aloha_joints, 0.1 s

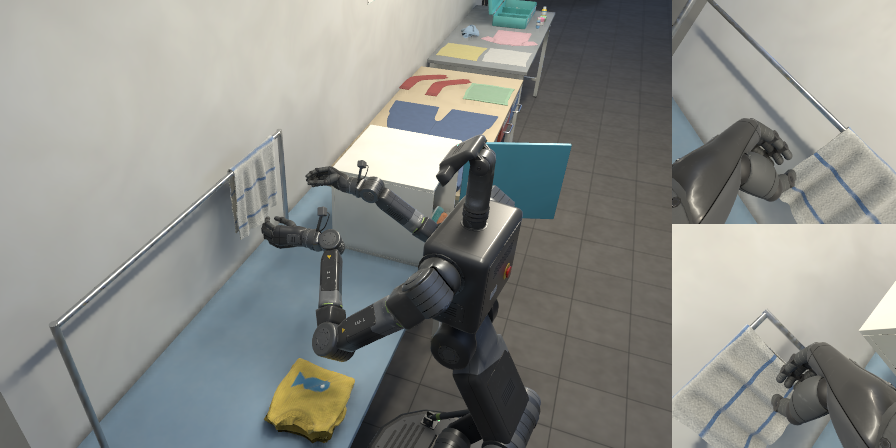R joints 31 18 -11 99 13 -36 94, 650 -195 400, 70 70 -9, 71 -70 9, 16, tips 15 32 124, 21 63 125, 4 64 125, -12 64 121, -27 66 109. L joints 42 15 -48 104 -33 -72 143, 611 69 400, 88 -46 -10, -47 -88 -9, 14, tips 15 -33 123, 21 -61 125, 4 -63 125, -13 -64 121, -28 -66 109. Torso joints 393. Base. Camera -377 1207 1439, 45 -68 -58, -84 -54 -2
[0.735, 0.270, -0.836, 1.815, -0.577, -1.250, 2.490, 0.15, 0.015, -0.033, 0.123, 0.021, -0.061, 0.125, 0.004, -0.063, 0.125, -0.013, -0.064, 0.121, -0.028, -0.066, 0.109, 0.535, 0.321, -0.190, 1.725, 0.226, -0.632, 1.634, 0.17, 0.015, 0.032, 0.124, 0.021, 0.063, 0.125, 0.004, 0.064, 0.125, -0.012, 0.064, 0.121, -0.027, 0.066, 0.109, 0.393, 0.000, 0.000, 0.000]

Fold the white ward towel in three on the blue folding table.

[0.801, 0.215, -0.814, 1.700, -0.571, -1.209, 2.543, 0.18, 0.015, -0.030, 0.125, 0.021, -0.063, 0.126, 0.005, -0.063, 0.125, -0.013, -0.064, 0.121, -0.028, -0.067, 0.109, 0.630, 0.300, -0.187, 1.610, 0.253, -0.614, 1.643, 0.19, 0.015, 0.030, 0.124, 0.021, 0.063, 0.124, 0.004, 0.064, 0.125, -0.012, 0.064, 0.121, -0.028, 0.066, 0.109, 0.392, 0.000, 0.000, 0.000]
